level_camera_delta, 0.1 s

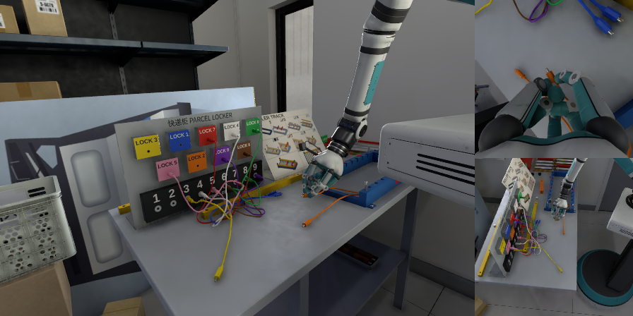R 211 335 736, -58 79 -18, 74 61 28, 25, tips 0 17 122, 11 1 145, -15 -21 75, 13 -15 97, -11 -3 146. Base. Camera 386, -2 27 96, 100 7 0

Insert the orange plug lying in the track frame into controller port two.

R475521481498506497507t500511482i488500493m502503515r499498496l514503491 B500500500
